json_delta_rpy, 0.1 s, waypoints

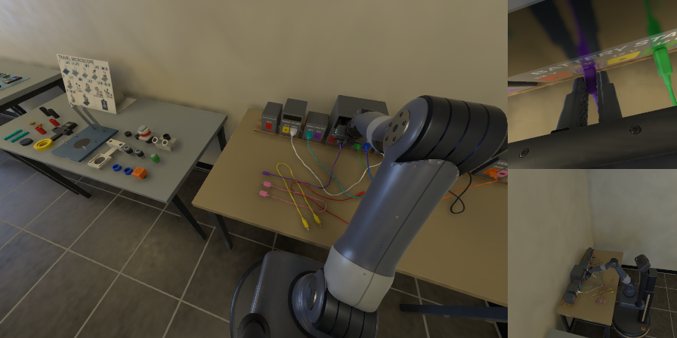R 670 -27 62, 50 0 -86, 1 -100 1, 13. Base. Camera 13 177 593, 58 19 -79, 31 -95 0

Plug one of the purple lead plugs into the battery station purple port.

{"arm": {"position": {"x": -0.1, "y": -0.1, "z": 0.4}, "rotation": {"roll": -0.1, "pitch": -0.3, "yaw": -0.1}, "grip": 0.21}, "base": {"forward": -0.4, "left": 0.7, "turn_left": 0.0}}
